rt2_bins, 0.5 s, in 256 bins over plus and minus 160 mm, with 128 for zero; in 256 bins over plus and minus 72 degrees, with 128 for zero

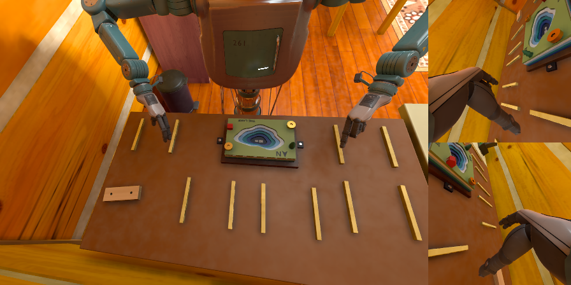R 415 -324 137, 45 -10 -89, 66 71 25, 96, tips 15 -12 123, 24 105 124, 7 106 126. L 416 328 139, 45 10 -89, -65 72 -24, 71, tips 15 12 123, 15 -104 124, 6 -43 74. Base. Camera 745 -11 722, -44 -16 -89, -11 99 -12

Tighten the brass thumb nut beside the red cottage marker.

0 128 128 128 128 128 129 0 128 128 128 128 128 128 128 128 128 128 128 128 128 128 128 67 128 128 128 128 128 128 128 128 128 128 128 128
